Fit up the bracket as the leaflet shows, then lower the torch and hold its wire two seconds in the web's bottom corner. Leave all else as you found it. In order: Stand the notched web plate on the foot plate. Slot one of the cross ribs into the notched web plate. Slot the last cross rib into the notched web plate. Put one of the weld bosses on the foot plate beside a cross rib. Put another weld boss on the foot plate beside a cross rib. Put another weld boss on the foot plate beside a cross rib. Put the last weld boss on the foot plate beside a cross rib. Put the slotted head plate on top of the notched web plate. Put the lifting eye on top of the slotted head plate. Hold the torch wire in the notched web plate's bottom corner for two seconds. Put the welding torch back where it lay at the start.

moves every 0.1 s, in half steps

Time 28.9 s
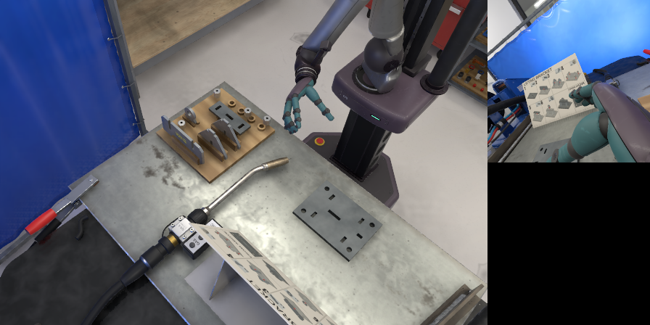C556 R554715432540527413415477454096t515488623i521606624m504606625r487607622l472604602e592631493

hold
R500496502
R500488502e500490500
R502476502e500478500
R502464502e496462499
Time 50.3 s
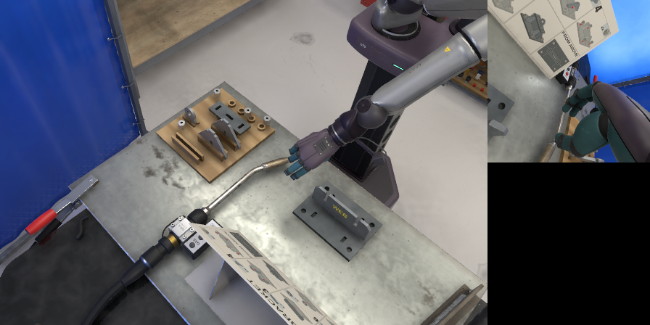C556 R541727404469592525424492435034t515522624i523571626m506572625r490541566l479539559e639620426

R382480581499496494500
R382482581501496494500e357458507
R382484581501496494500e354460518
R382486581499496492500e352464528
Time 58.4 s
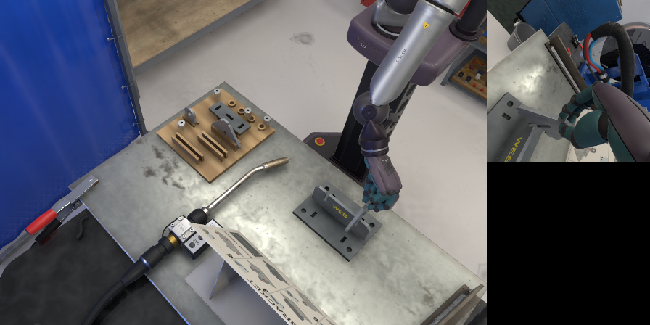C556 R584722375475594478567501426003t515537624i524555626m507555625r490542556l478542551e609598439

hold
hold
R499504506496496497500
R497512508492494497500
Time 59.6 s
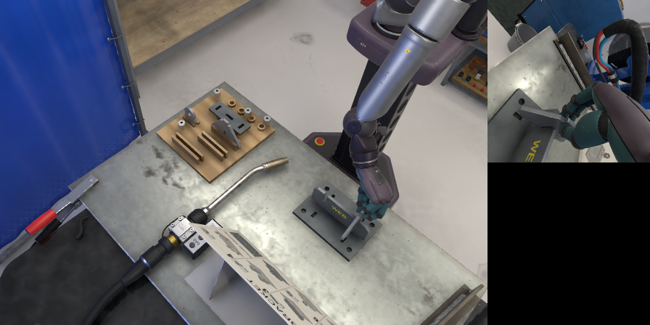C556 R584736375477593473570497428003t515537624i524554625m507555625r490542556l478542551e605608430

R500524502t502513496i499494498m499494497r500501500
hold
hold
hold
R496512501502500498500
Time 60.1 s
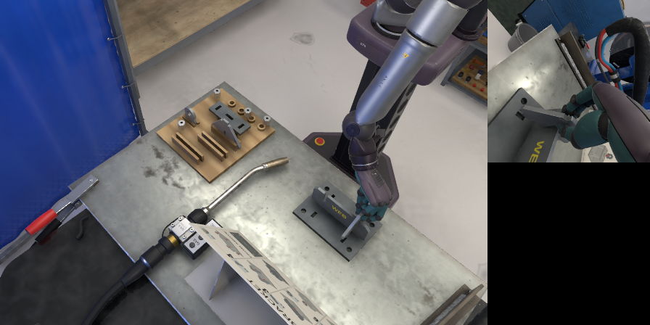C556 R584738375477593473570497428003t515536624i524554625m506555624r490543556l478542551e604610429

R494518501505500495500
R494524501507500491500
R494526501507500491500
R494526499507500491500
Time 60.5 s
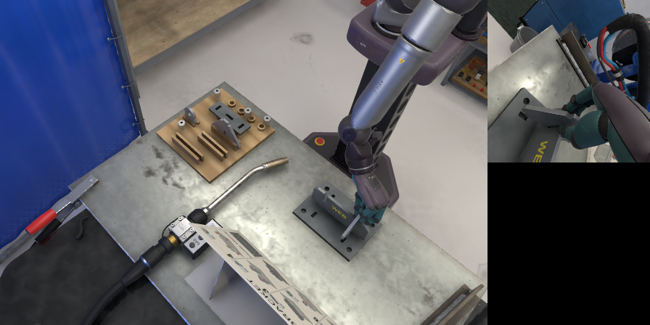C556 R584741375481595476570496428003t515537624i525555626m506555624r490543556l478542551e602613428

R494528499509500491500t501514496i498493498m500495499
R494530497
R494530499
R494532499
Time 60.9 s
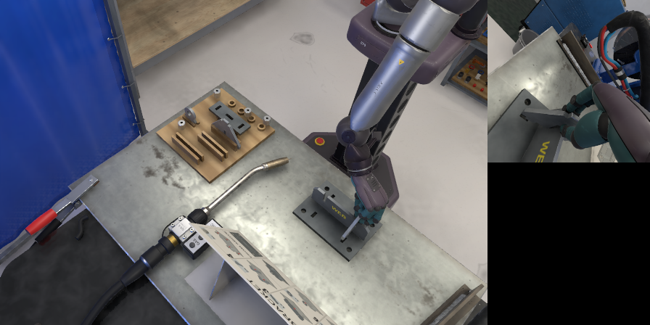C556 R583741375483596478569496428003t513537624i524555626m507556625r490543556l478542551e601613427

R494534499
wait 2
R498518502500500498500
R500504502
R498498502505502493500
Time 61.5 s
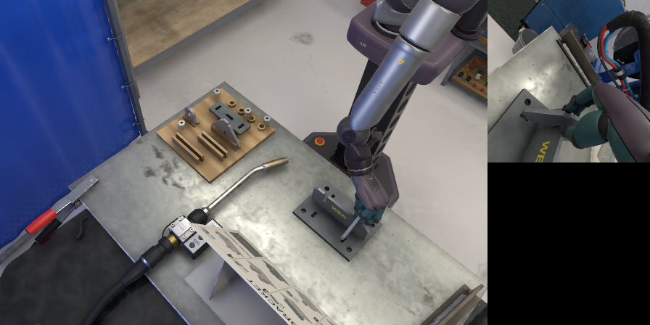C556 R584741375483596478569496428003t514537624i524555626m507556626r490543556l478542551e602613428

R494496499510502485500
R492496499515504480500
R490496498515504478500
R492494499513504482500
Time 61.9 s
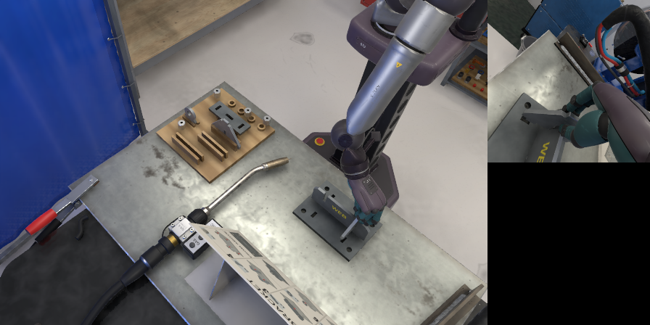C556 R583740375491598485568495426003t515537624i524555626m507556626r490543556l478542551e600613428

R492492499508504487500
R494492501
hold
R499494504500500498500
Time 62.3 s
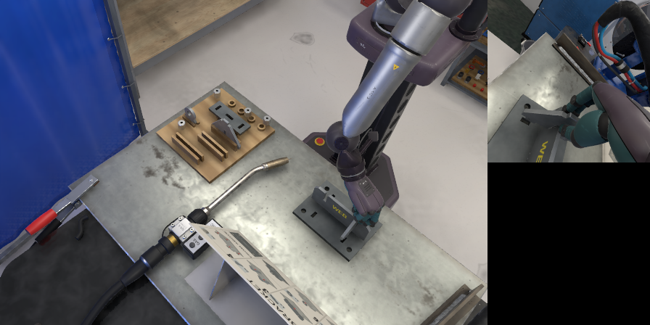C556 R582740374496599489566494425003t515537624i524555626m507556626r490543556l478542551e598614428

hold
hold
Rt500513495i498493497m499494496
hold
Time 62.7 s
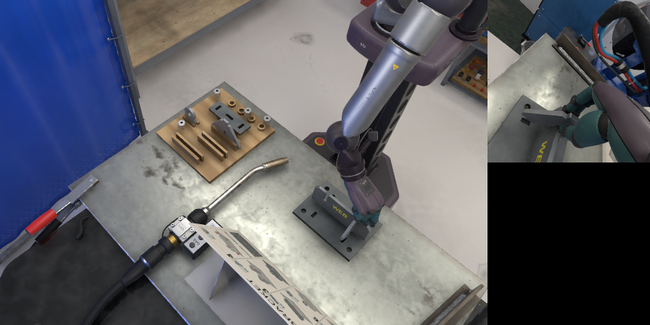C556 R582740374496599489566494425003t514537624i524555626m507556626r490543556l478542551e598614428

R500494502
R498486500503500496500
R496476499505500495500
R496458499
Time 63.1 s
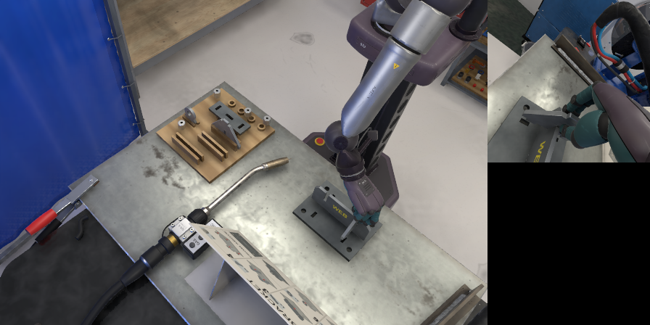C556 R582739374498599490566494425003t514537624i524555626m507556625r490543556l478542551e598614428

R498444502503500496500
R497440508
R492446513
R487466516
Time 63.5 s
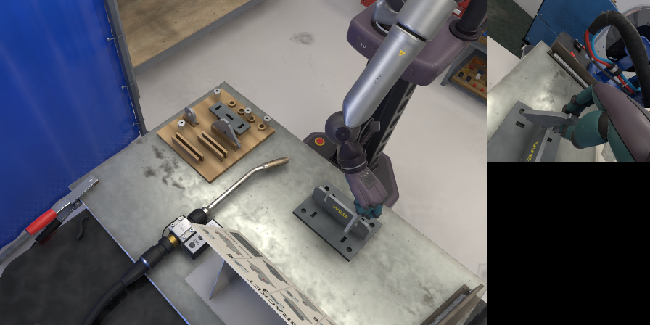C556 R582730374499600491566494425003t514537624i524555626m507556625r490543556l478542551e599609431

R485484518
R488496514
hold
hold
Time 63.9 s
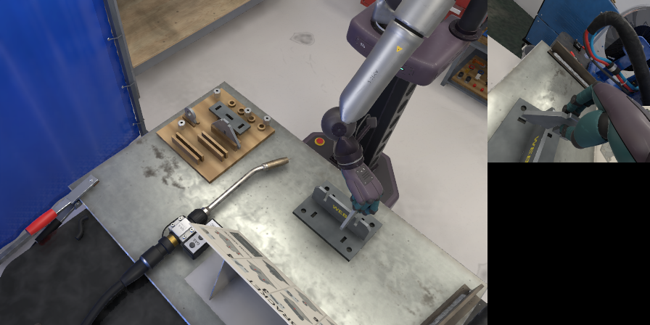C556 R580729376499600491566494425003t514537624i524555626m507556625r490543556l478542551e599608432

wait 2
R501500504502502498500t500513495i499494498
R501504504503506496500
R501508504
R500512502502504498500
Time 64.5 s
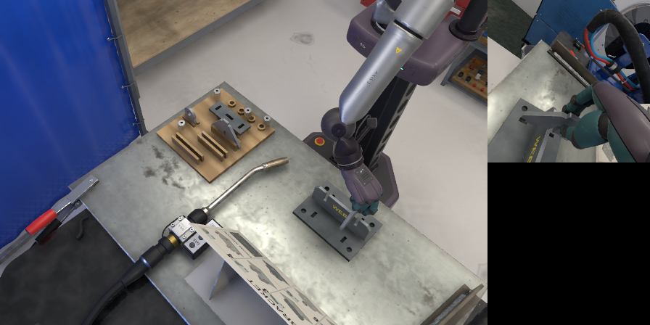C556 R580730377500600493564494424003t513537624i524555626m507556625r490543556l478542551e598608432

R500522502
R500534502e497530479
R499540504
R499538504
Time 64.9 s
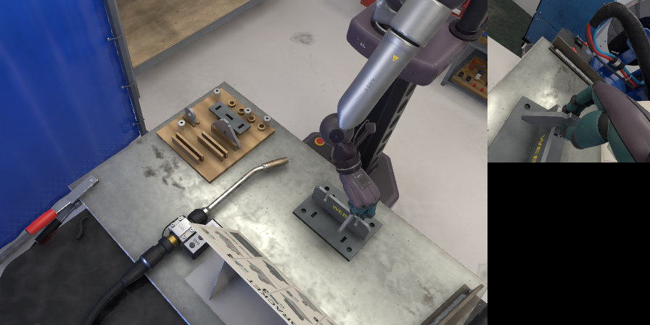C556 R580735377501600494564495423003t513537624i524555626m507556625r490543556l478542551e598612429

R499528504
R500518502
hold
hold
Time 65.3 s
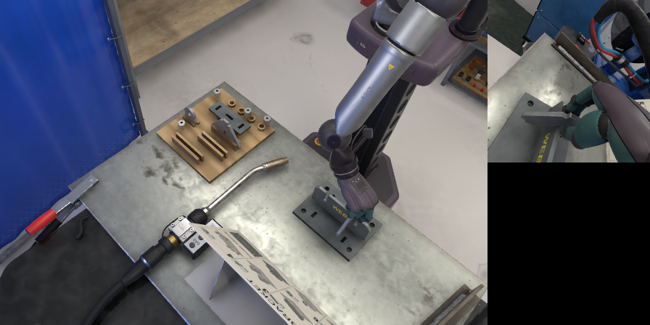C556 R580739377501600493564495423003t513537624i524555626m507556625r490543556l478542551e597615427

hold
hold
R499500504t500507498i499497499m500497499
Rt500499500i500499500m500499500
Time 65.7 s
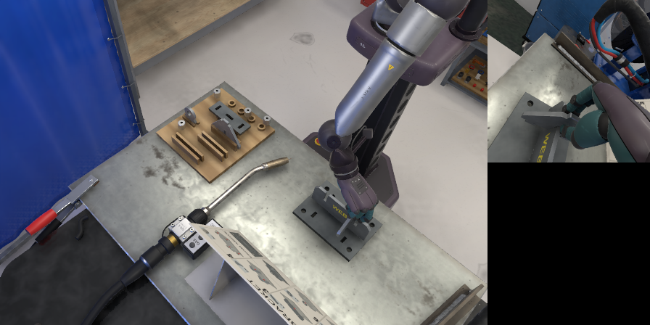C556 R580739377500600493564495423004t513537624i524555626m507557625r490543556l478542551e597615427

Rt500498500i500502500m500502500
Rt500496500i500504500m500504500
Rt500493500i500511500m500507500r500499502l500499501
Rt501495500i500508500r500500504l501497503
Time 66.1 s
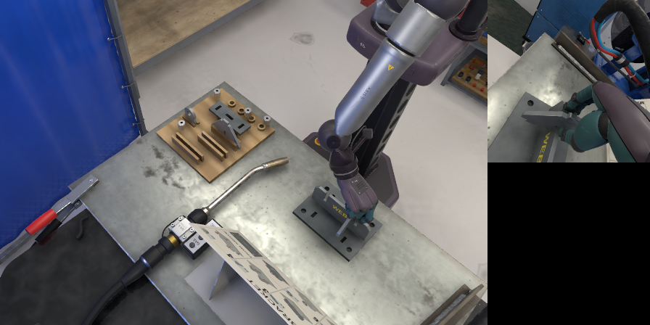C556 R579740377500600493564495423016t513531624i524562626m507562625r490542557l478541552e597615427

R502498502r500498506l501498505
Rr500499503l500499503
Rr500500502l500500502
Rt501500501i500499500r500500502l500500502
hold
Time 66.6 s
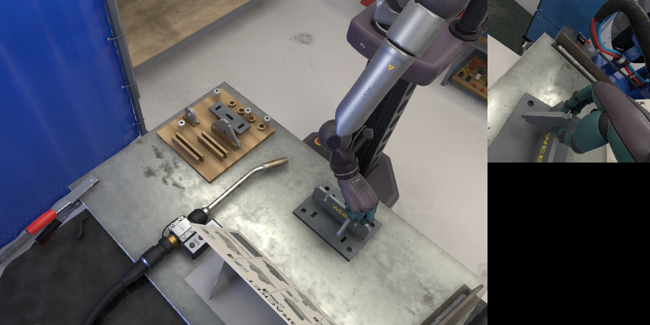C556 R580740377500600493564495423020t514529625i524564626m507564626r490542563l478539557e597615427

Rt501500500r500500502
R501494504497500504500r500500502l500500502
R503490507492496513500
R507484507487494520500r500499501
R509480507486492524500r500499501l501500501
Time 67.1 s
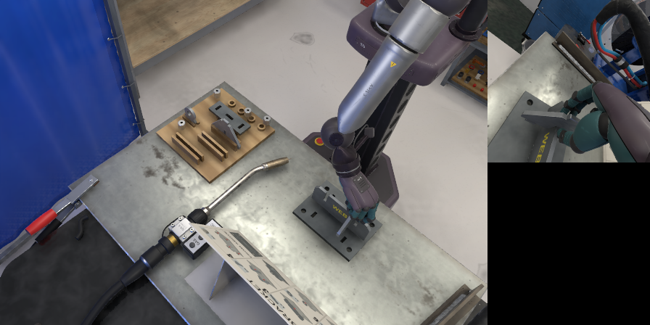C556 R580739377496599490565495424019t515529624i524564626m507564626r490541565l478539559e598613428

R509480509486494526500
R507480509486494526500
R507482509486494524500
R505482507489494519500
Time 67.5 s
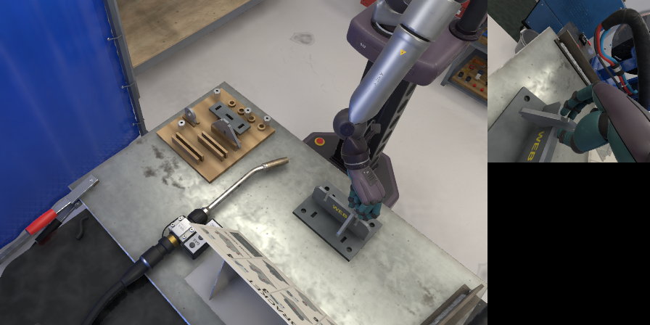C556 R581735377482597482568499427019t515529624i524564626m507564626r490540566l479539559e602608431

R505486505492496513500
hold
hold
hold
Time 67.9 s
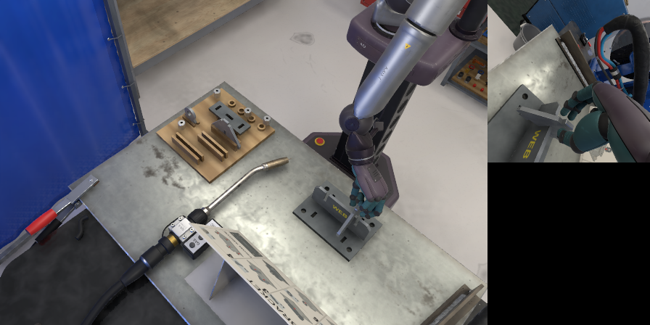C556 R581734378477595478569500428019t515529624i524564626m507564626r490540566l479539559e604606432

hold
R500496502t500505500i500493500m499494500
hold
R498496502i499493499m500494499
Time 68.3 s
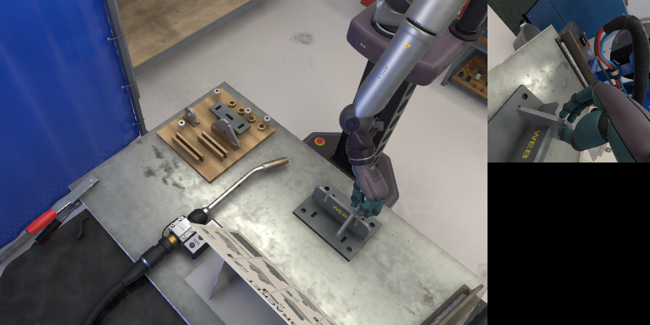C556 R581734377477595478569500428010t515533624i524557626m506559626r490540566l479539559e604606432

Rt500504500i499493499m500494499
Rt500504500i500494500m500495500
R500498502t499500500i500500499m500496500
Rt500504499i499498499m500500499
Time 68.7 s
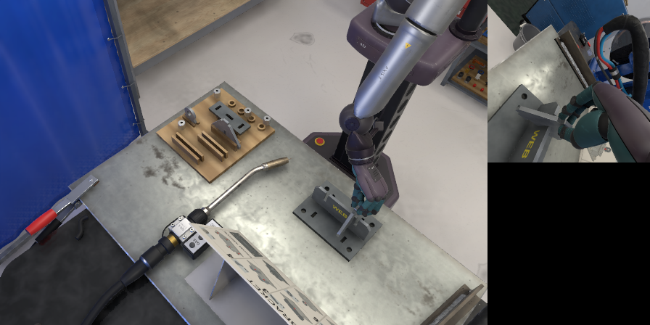C556 R581733377477595478569500428006t515534625i524554626m506555626r490540566l479539559e604606433

Rt501509497i499496498m500498498r500500498l500500498
Rt501514495i499493498m500496497r500500497
Rm499495497l501500497
R502494500500502500500i498492497m499494497r500500497
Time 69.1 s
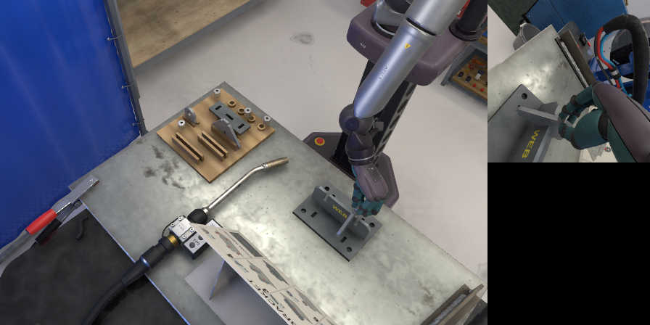C556 R581734377477595478569500428003t515536624i524554626m506555625r490540563l479539557e604606432

R504490499498506500500r500500497l501501497
R509490493
R514492490m500495498r500500497l500500498
R514494488l500500498
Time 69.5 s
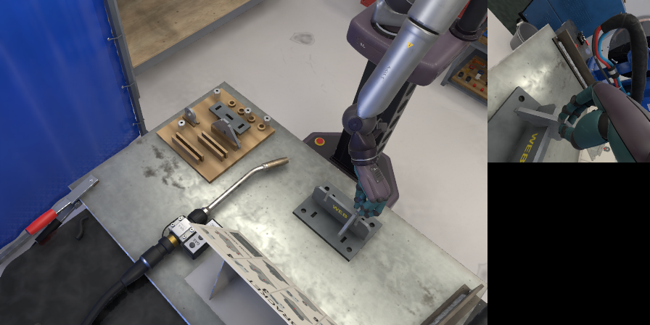C556 R582733376477595478567500426003t515536624i524554626m506555625r491540560l479540554e605606433

R512494490r499501497l500500498
hold
hold
R502494502r500501499l500501499
hold
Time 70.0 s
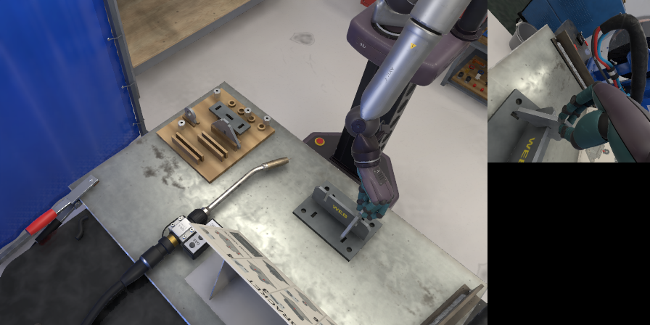C556 R583733375477595478567500426003t515536624i524554626m506555625r490541557l479540552e605606433

hold
Rr500501499l500501499
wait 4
R501496506496502499500
R501498506492502499500
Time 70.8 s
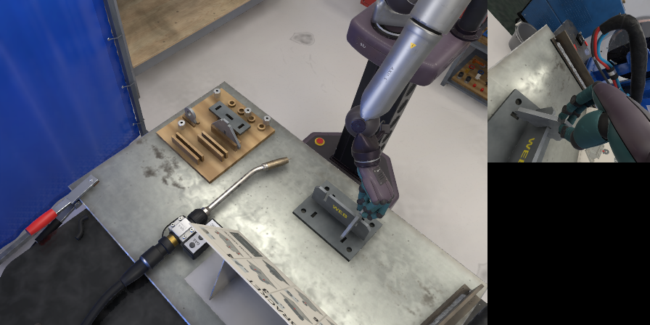C556 R583733375477595478567499426003t515536624i524554626m506555625r490542556l478542551e605606433

R501502506492502499500
R501504504
R499508504
R501508504
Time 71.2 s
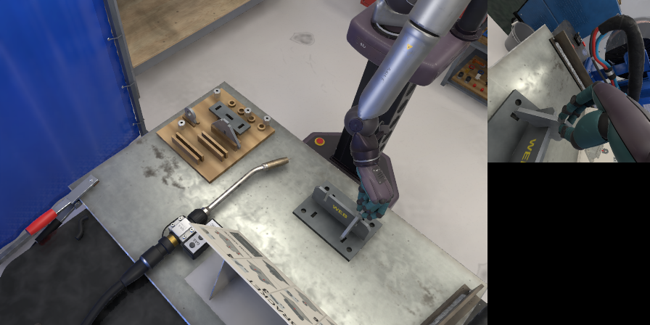C556 R583734375477594475567497425003t515536624i524554626m506555625r490542556l478542551e605606432

hold
hold
R500498502
hold
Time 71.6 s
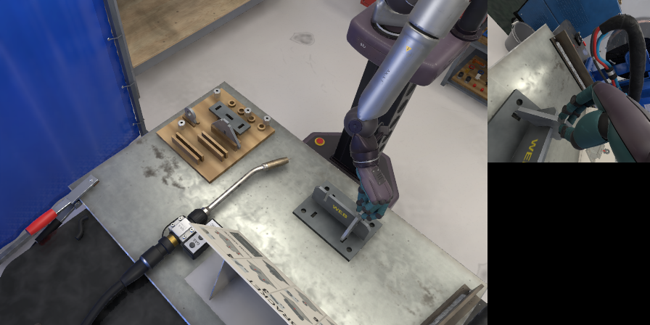C556 R584735375477594475567496425003t515536624i524554626m506555625r490542556l478542551e605607431

hold
hold
R499504504500500502500
R499512504
R502518502500502502500
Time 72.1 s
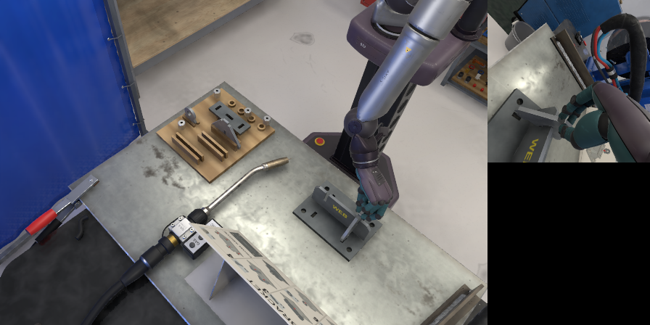C556 R583736375477594475567497425003t515536624i524554626m506555625r490542556l478542551e605608431

R502520502
R502514502
R499510504
R500504502
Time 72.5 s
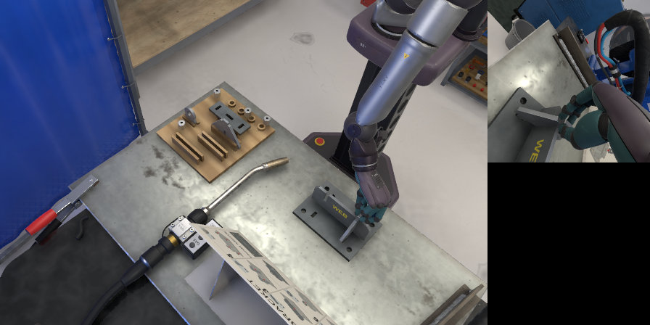C556 R584739375476594475566497425003t515536624i524554626m506555625r490542556l478542551e604610429

R499502504
R501502504
R501502504
hold
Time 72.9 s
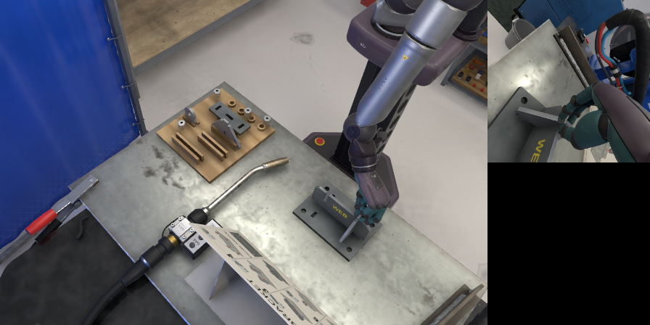C556 R584740375476594475566497425003t515536624i524554626m506555625r490542556l478542551e604611429

hold
R500498502t502512497i498492497
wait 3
R500500502t501506498i499496498m500497498
Rt500500499i500499500m500499500
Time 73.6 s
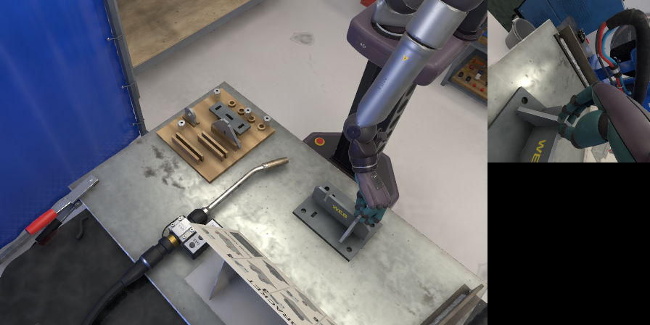C556 R584740375476594475566497425004t515536624i524554626m506555625r490542556l478542551e604611428

Rt500498500i500502500m500502500
R499500504t500496500i500504500m500504500
Rt500490500i501514500m500510500r500499502l500499501
Rt500489500i501513499r500497503l501497503
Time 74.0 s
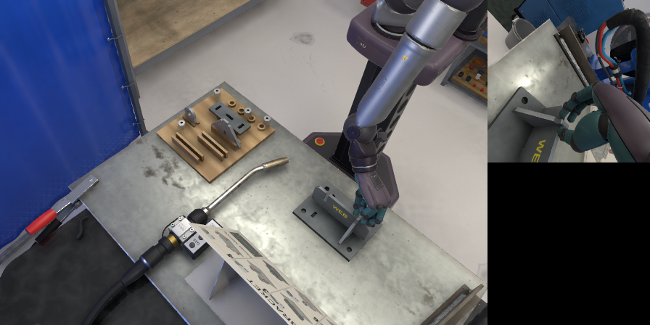C556 R584740375476594475566497425018t515530624i525564626m506562625r490542557l478541551e604611428

Rt500490500i499508499r500498506l501498505
Ri499500500m500502500
Rr500500503l500500502
Rr500500502l500500503
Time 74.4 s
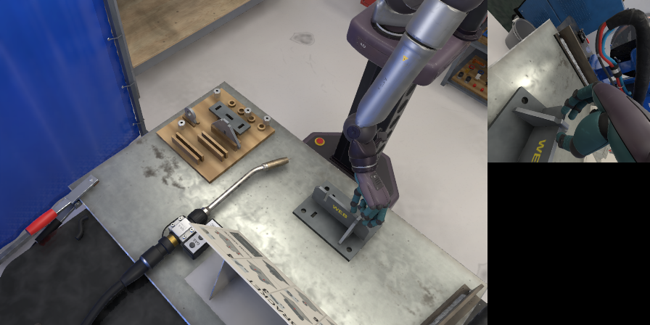C556 R584740375476594475566497425028t514523624i524567625m506566625r490540562l479539556e604611428

Rt501502500m500499500r500500504l500500504
Rt501508499i499497499m500497499r500500502l500500502
Rt502513498i499495499m500495499r500501498l501501498
Rt501513497i499495498m500495498r500500497
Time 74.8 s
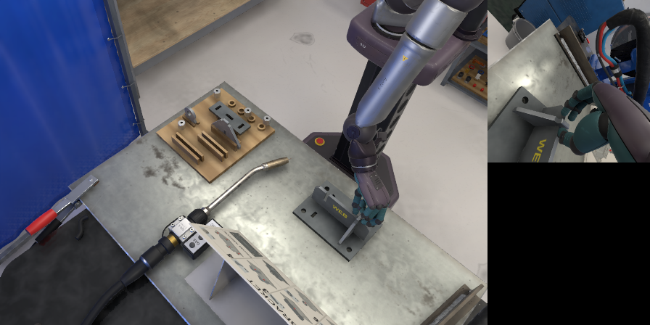C556 R583740375476594475566497425015t516532623i523563625m506562624r490540563l479540557e604611428

R497492504t501509498i499496499r500500497
R486462514500506500500t499493502i501504501m500505501r500500502l500499503
R469430530500516500500t499484503i501511502m500512502r500501503l500499503
R443422552500530500500t499486502l500500502
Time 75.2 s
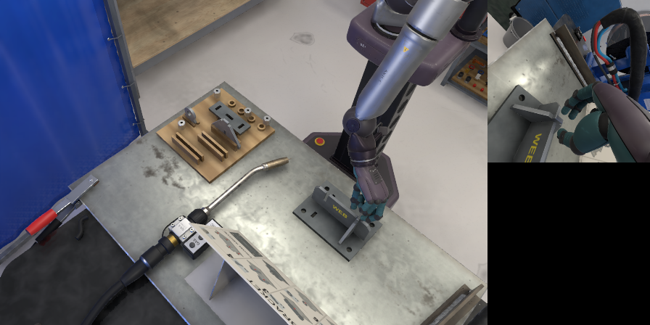C556 R581734377475594476562497422028t515526624i524568625m506568625r490541565l479539559e604608431

R423434569500540498500t500493501r500500502l500500501e494442552
R409454581502546498500e490458541
R402466586502550498500
R400474588502552498500
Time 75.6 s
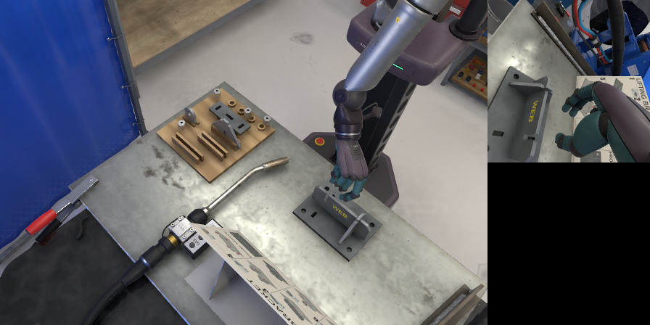C556 R566727390471594484541497409035t515522625i524572626m506572625r490540566l479539560e603600439

R400478588500552498500
R399482590500550498500
R400484588500550500500
R400486588502550500500e477494517
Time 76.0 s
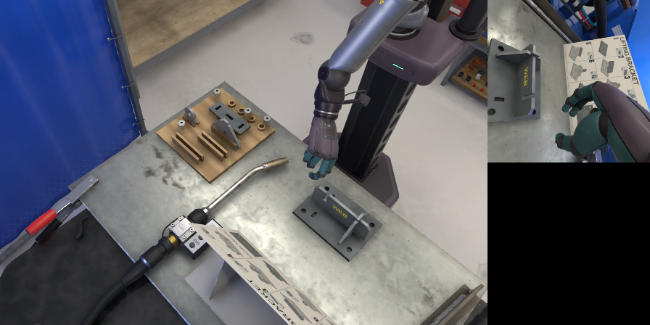C556 R550724404469595493514497401035t515522625i524572626m506572625r490540566l479539560e598596443

R400488588502552498500e476496512
R398490588502552498500
R398492588500552498500
R397494589500550500500
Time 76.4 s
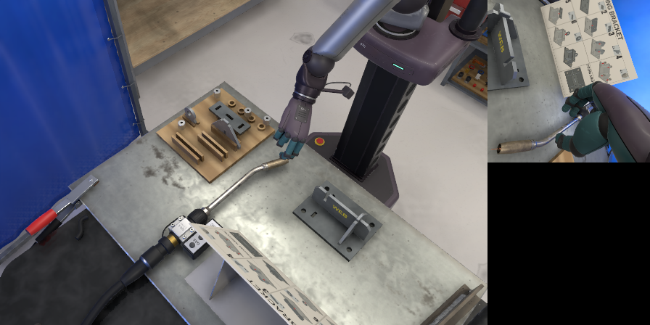C556 R533722418469595503485498401035t515522625i524572626m506572625r490540566l479539560e593596445

R398496588500550500500
R398498588502550500500
R398500588502552498500e459516504
R397504589502552498500
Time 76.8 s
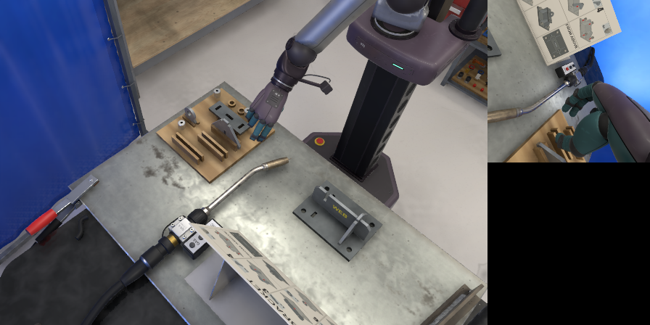C556 R519722430471595511461499408035t515522625i524572626m506572625r490540566l479539560e586597447

R398508588500552498500
R397514589500550500500
R402524586500548500500
R423534569500540500500
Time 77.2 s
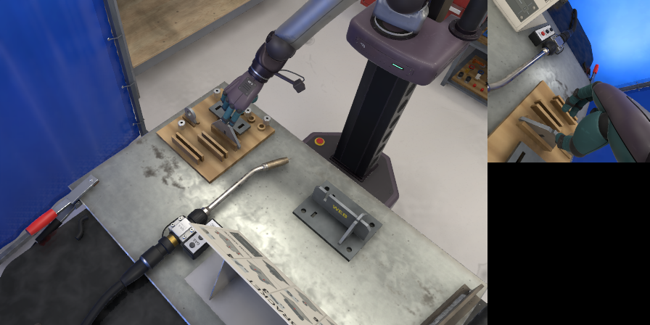C556 R501725446477595519435500424035t515522625i524572626m506572625r490540566l479539560e577601448

R446540548502528500500
R472532526
hold
hold
